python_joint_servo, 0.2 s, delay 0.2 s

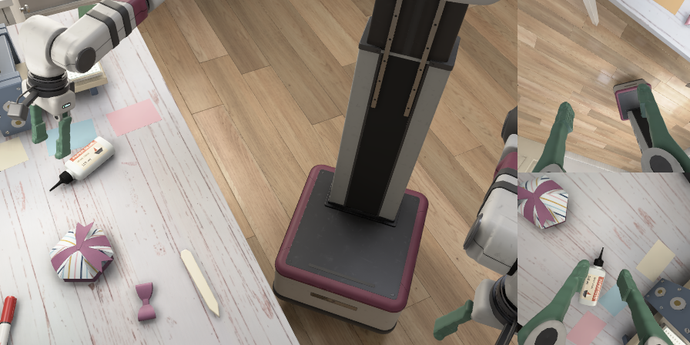R joints 11 51 72 48 -72 5, 422 -571 117, 28 -9 -95, -26 -96 1, 46. L joints 51 6 59 10 -108 12, 562 212 190, 0 0 -100, 0 -100 0, 100. Torso joints 834. Camera 915 14 913, -57 -20 -80, -35 94 1
right.servo_j([0.189, 0.884, 1.253, 0.831, -1.248, 0.082])
right.gripper.move(0.046)
left.servo_j([0.893, 0.098, 1.031, 0.177, -1.882, 0.214])
left.gripper.move(0.100)
torso.move(0.834)

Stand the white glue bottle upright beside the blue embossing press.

right.servo_j([0.206, 0.778, 1.109, 0.751, -1.072, 0.053])
left.servo_j([0.893, 0.098, 1.032, 0.178, -1.883, 0.214])
